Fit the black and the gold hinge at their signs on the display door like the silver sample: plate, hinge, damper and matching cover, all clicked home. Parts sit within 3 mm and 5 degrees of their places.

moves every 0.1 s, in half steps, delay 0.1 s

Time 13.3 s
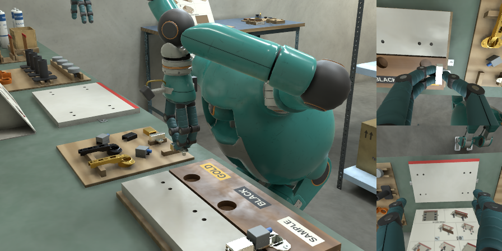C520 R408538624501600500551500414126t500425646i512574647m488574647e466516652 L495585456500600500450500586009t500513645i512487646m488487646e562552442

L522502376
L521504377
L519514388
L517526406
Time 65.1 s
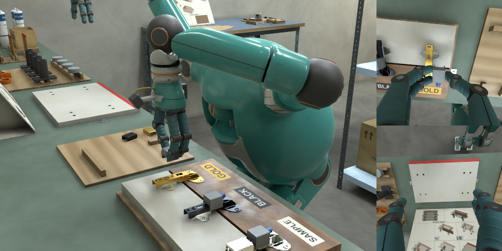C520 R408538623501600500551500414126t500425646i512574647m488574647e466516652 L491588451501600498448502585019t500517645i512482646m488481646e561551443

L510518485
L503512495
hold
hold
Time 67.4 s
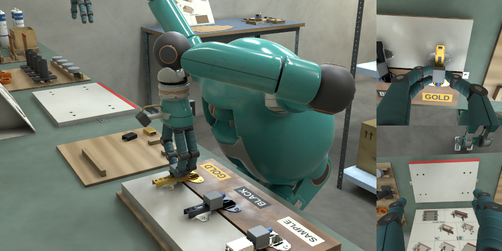C520 R408538624501600500551500414126t500425646i512574647m488574647e466516652 L493595448502600498449503586018t500517645i512482646m488482646e564554442

L500522500i500531484
L500528500500500500500t500464477
L500532500i500531485m500531485
Lt500464477
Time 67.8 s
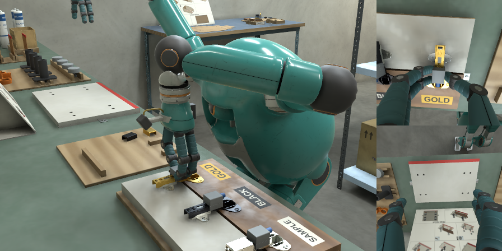C520 R408538624500600500551500414126t500425646i512574647m488574647e466516652 L493596448501600497449503586016t500515644i512482645m488482645e565554442

L501528498
L501518498
L501508498
L500502500
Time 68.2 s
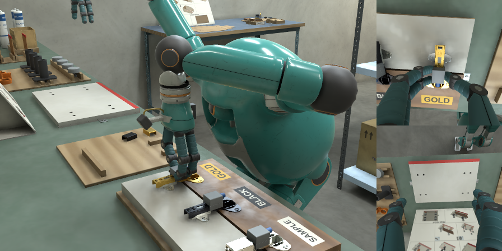C520 R408538624501600500551500414126t500425646i512574647m488574647e466516652 L493596448501600497449503586016t500515644i512482646m488482645e565554442

L500496500
hold
L500496500502500501500
hold
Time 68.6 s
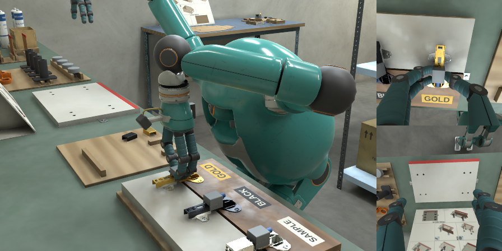C520 R408538623501600500551500414126t500425646i512574647m488574647e466516652 L494596448502600498449503586016t500516644i512482646m488482646e565554442

hold
L500498500t500480490i500517494m500517494
Lt500499500i500501500m500501500e501492503
Lt500501500i500499500m500499500
Lt500502500i500497500m500497500
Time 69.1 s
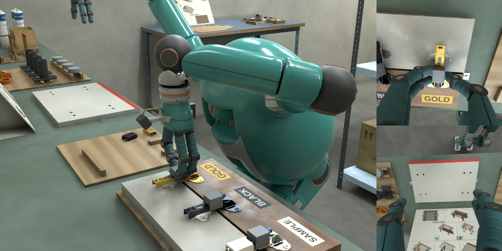C520 R408538623501600500551500414126t500425646i512574647m488574647e466516652 L494596448501600498449502586018t500517644i512481646m488481646e565553442

L500498500t500502500i500497500m500497500
L500496500t500507500i500494500m500494500
L500484500t500507500i500495500m500496500
L498472503t500506500m500497500
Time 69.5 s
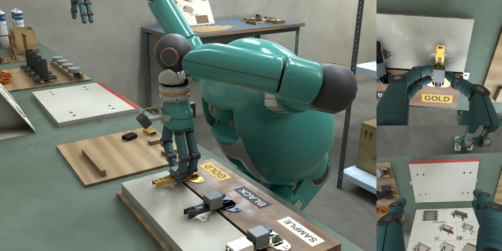C520 R408538623501600500551500414126t500425646i512574647m488574647e466516651 L494595448501600498449502586027t500521645i512477646m488477646e565553442

L493462514500498500500
L487462527500496500500
L477476549500494500500
L465492575500492500500
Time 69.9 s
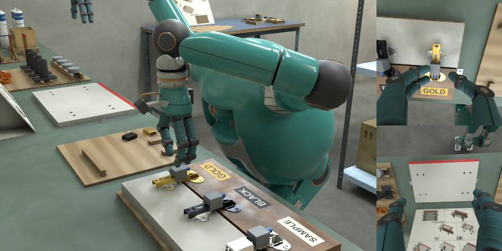C520 R408538623501600500551500414126t500425646i512574647m488574647e466516651 L492588451501600498448502585035t500527645i512474646m488474646e562551443

L457498594500488500500
L450500608500486500500e425482515
L447500613502486501500e418480523
L446500615502486501500e412478531
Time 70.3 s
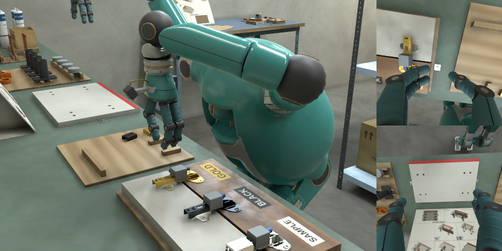C520 R408538623501600500551500414126t500425646i512574647m488574647e466516652 L483587470501600498441502581036t500527645i512474646m488474646e549549445

L447502616503486499500e410478539
L447500616502486501500
L448502614502486501500
L448504612502486501500
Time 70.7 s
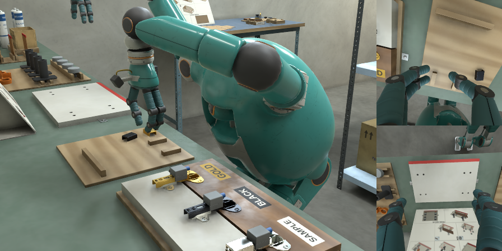C520 R408538623501600500551500414126t500425646i512574647m488574647e466516652 L471587495501600499433501574036t500527645i512474646m488474646e529544453

L452514602502486501500
L458528592502488501500
L469536568502492501500e454502541
L479540543502494501500
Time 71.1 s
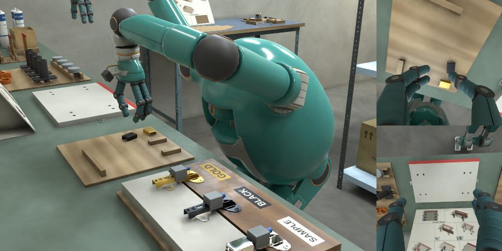C520 R408538624501600500551500414126t500425646i512574647m488574647e466516652 L461590518501600500426501567036t500527645i512474646m488474646e512543465

L487532523
L496524509
L501514503
hold
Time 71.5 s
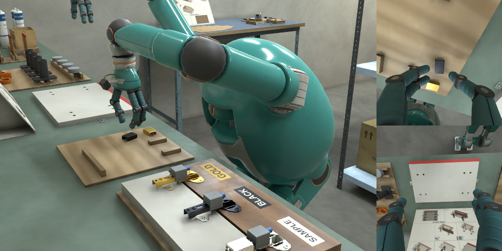C520 R408538623501600500551500414126t500425646i512574647m488574647e466516652 L457597524500600500424500565036t500527645i512474646m488474646e507544469

hold
hold
hold
L498510499
L497520498500502500500
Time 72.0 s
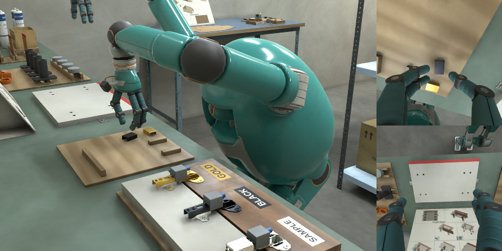C520 R408538623501600500551500414126t500425646i512574647m488574647e466516652 L457598524500600500424500565036t500527645i512474646m488474646e507545469

L498530499
L500532500
L500530500
L500522500
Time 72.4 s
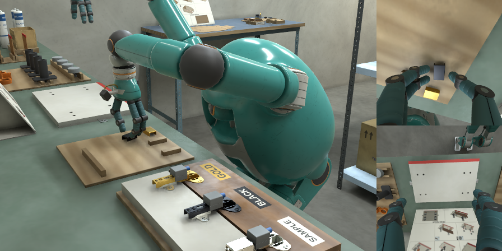C520 R408538623501600500551500414126t500425646i512574647m488574647e466516652 L457604524500600500425500566036t500527645i512474646m488474646e506548468

L500512500
hold
Lt500501501
hold
Li500499501
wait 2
Lt500492500i500508500m500507500
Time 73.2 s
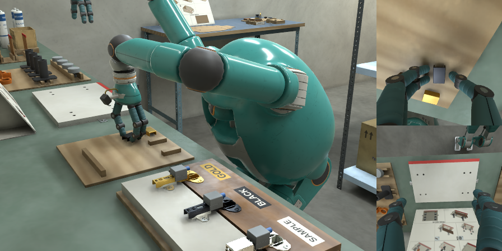C520 R408538624501600500551500414126t500425646i512574647m488574647e466516652 L457606524500600500425500566036t500528646i512474647m488474646e506549468

Lt500488500i500512500m500511500
Lt500494500i500505500m500504501
Lt500495498i500505499m500504499
Lt500491497i500506498m500506498
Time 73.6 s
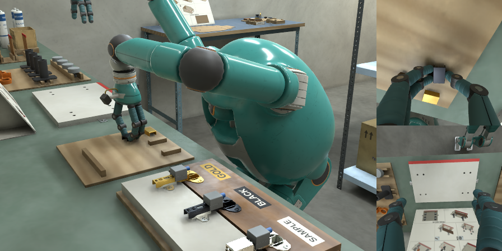C520 R408538624501600500551500414126t500425646i512574647m488574647e466516652 L457606524500600500425500566022t500520646i512481647m488481647e506549468

Lt500488496i500509497m500509497
L500492500t500490496
L500476500t500490496i500510497m500509497
L503452492
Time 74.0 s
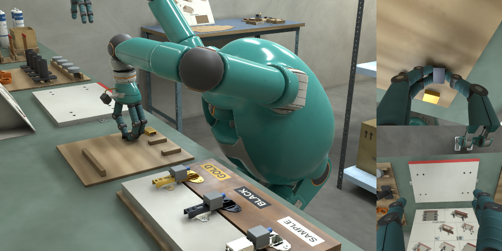C520 R408538623501600500551500414126t500425646i512574647m488574647e466516652 L457605524500600500425500566019t500518645i512481646m488482646e506549468

L509432479500502500500
L517424456500504500500m500509497
L526426431498506499500
L536444409498508499500e567484453
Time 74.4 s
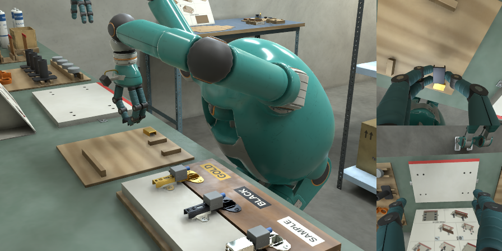C520 R408538624501600500551500414126t500425646i512574647m488574647e466516652 L460591517500600500426500567019t500518645i512482646m488482646e510544466

L544470390500510500500e581496443
L548490381500510500500
L549498374498510499500
L549500374498510499500
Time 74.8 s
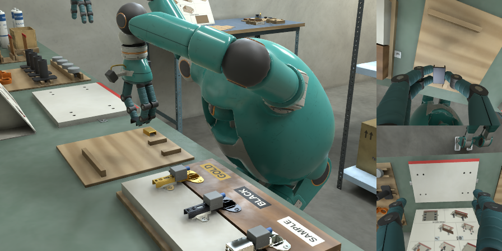C520 R408538623501600500551500414126t500425646i512574647m488574647e466516652 L469585493500600500431500572019t500518645i512482646m488482646e527543454

L551500376498510499500
L550500377498510499500e581514472
L550500377498512499500e578510480
L548500376498512499500e570512484
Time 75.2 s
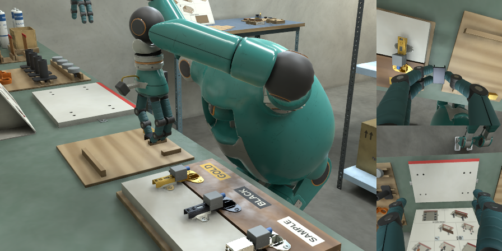C520 R408538623501600500551499414126t500425646i512574647m488574647e466516652 L481585466500600500437501578019t500518645i512482646m488482646e546548445

L548500376498510499500e563514489
L548500376498510499500e555512493
L550502377498512499500
L547506385498512499500
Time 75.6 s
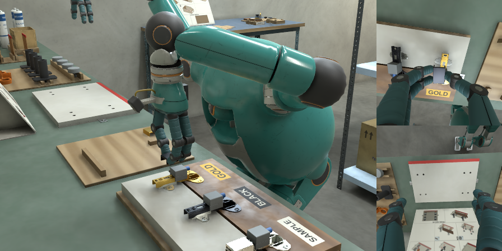C520 R408538624501600500551500414126t500425646i512574647m488574647e466516652 L492585439501600499443501582019t500518645i512482646m488482646e560551443

L542516393497510501500
L533524414497508501500
L522530441
L514528464498502499500
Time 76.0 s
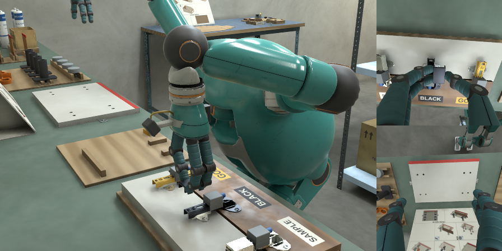C520 R408538623500600500551500414126t500425646i512574647m488574647e466516652 L500589418501600499449502586019t500518645i512482646m488482646e566553442

L507522483498502499500
L502514494
L500506500
hold
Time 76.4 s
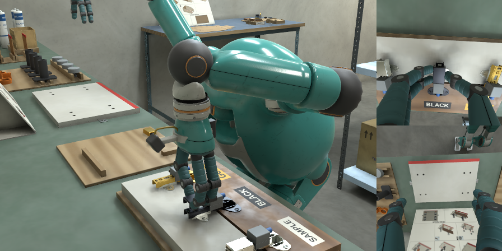C520 R408538623501600500551500414126t500425646i512574647m488574647e466516652 L502593414502600498450503586019t500518645i512482646m488482646e567555442

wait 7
L500502500
L500506500
L502508501
L502510501
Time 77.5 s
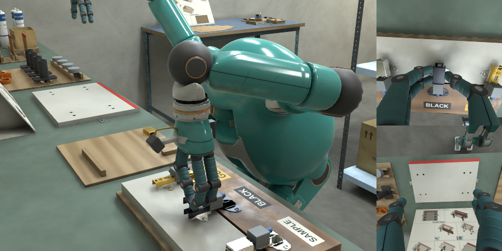C520 R408538624501600500551500414126t500425646i512574647m488574647e466516652 L502593415501600498450503586019t500518645i512482646m488482646e568555442

L500512500
L500512500
L500508500
hold
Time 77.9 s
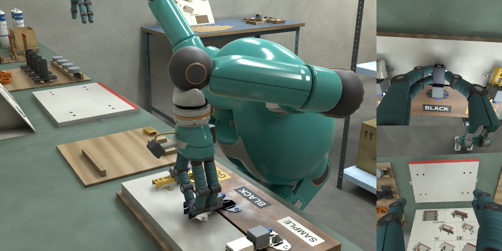C520 R408538623501600500551500414126t500425646i512574647m488574647e466516652 L502596415502600498450503586019t500518645i512482646m488482646e568555442

hold
hold
L500506500t500481492i500517494m500518493
L500512500t500468482i500527488m500527487
L500516500t500463477i500531484m500531484
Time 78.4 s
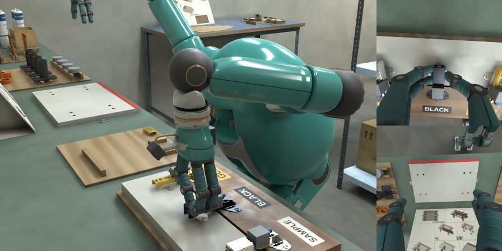C520 R408538623501600500551500414126t500425646i512574647m488574647e466516652 L502597415502600498450503586018t500518645i512482646m488482646e569556442

L500520500i500531484m500531484
L500524500
L500528500
Lt500464476m500530485
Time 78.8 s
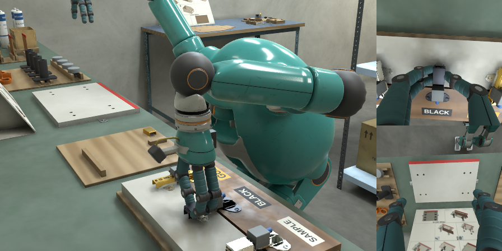C520 R408538624500600500551500414126t500425646i512574647m488574647e466516652 L502598415501600497450503586016t500516644i512483646m488483645e569556442

hold
L498516499
L499506497
L499502497
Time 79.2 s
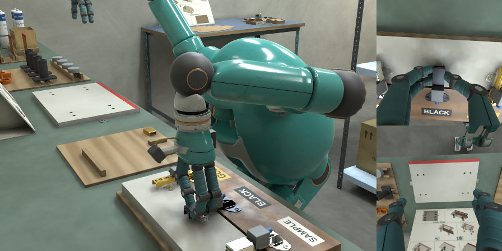C520 R408538624501600500551500414126t500425646i512574647m488574647e466516652 L502598415501600497450503586016t500516644i512482646m488482645e569556441

L500498500
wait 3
Lt500480491i500517494m500516494
L498502499t500501500i500501500m500501500
Lt500501500i500499500m500499500
L500500500t500502500i500497500m500497500
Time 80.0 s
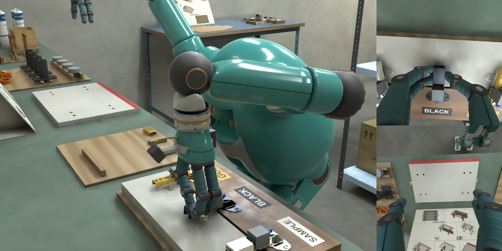C520 R408538624500600500551500414126t500425646i512574647m488574647e466516652 L502597415502600498450503586020t500518644i512481646m488481646e569556441

Lt500502500i500497500m500497500
L500496500t500506500i500494500m500494500
L500480500t500507500
L498464503t500506501i500496500e495486504
L495456516500506500500m500498501
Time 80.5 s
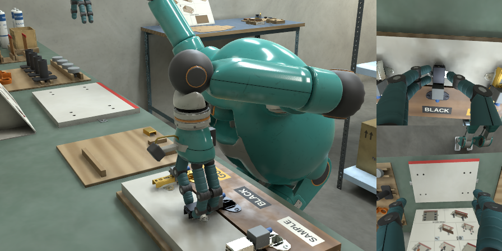C520 R408538623501600500551500414126t500425646i512574647m488574647e466516652 L502596415502600498450503586031t500524644i512476646m488476646e568556442

L492456533500512500500
L485470559500522500500
L477488586500532500500
L471498610502540501500
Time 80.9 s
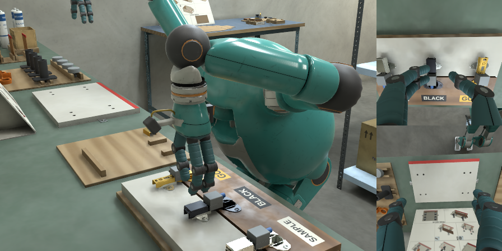C520 R408538623501600500551500414126t500425646i512574647m488574647e466516652 L500587422501600498458503591036t500527645i512474646m488474647e567553442

L468500625502546501500
L468500632503548499500e472488503
L467500634503548499500
L465500633503548499500
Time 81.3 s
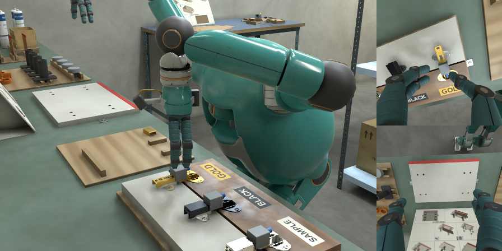C520 R408538623501600500551500414126t500425646i512574647m488574647e466516652 L493587448500600498490502599036t500527645i512474646m488474647e563551442

L464500634503550499500
L465500633503548499500e422484516
L466500635503548499500e415480523
L467500634503550499500e405484531
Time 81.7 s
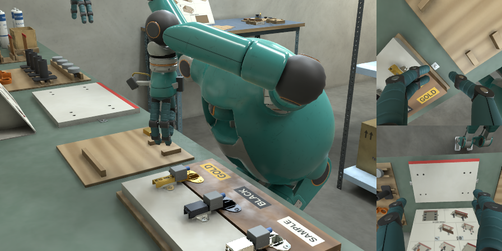C520 R408538623501600500551500414126t500425646i512574647m488574647e466516651 L485587477500600498526502596036t500527645i512474646m488474647e549549445

L466500631503548499500e400488539
L465502633502548501500e398488550
L465504633502548501500e397488561
L469514619503544499500e409496562
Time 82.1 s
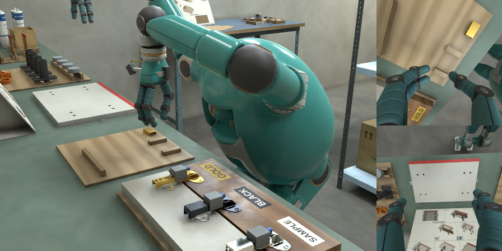C520 R408538623501600500551500414126t500425646i512574647m488574647e466516652 L478587506500600499559501580036t500527645i512474646m488474647e527545453

L472526604503538499500e421506558
L480536578503528499500e441512545
L486538551502520501500
L492534526
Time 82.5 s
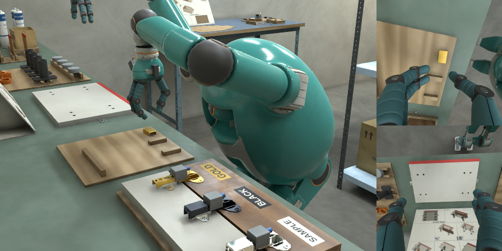C520 R408538624501600500551500414126t500425646i512574647m488574647e466516651 L472592529500600500580500560036t500527645i512474646m488474647e509546466

L498524511500504500500
L501512503
L500504500
hold
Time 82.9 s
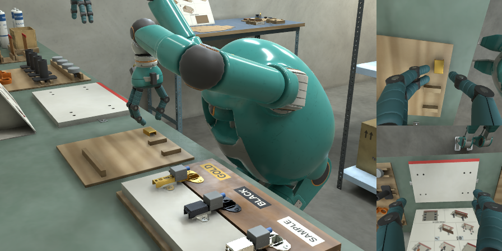C520 R408538623501600500551500414126t500425646i512574647m488574647e466516651 L471597533500600500583500556036t500527645i512474646m488474647e506548468

hold
hold
L499510502
L498520503500498500500
L498530503
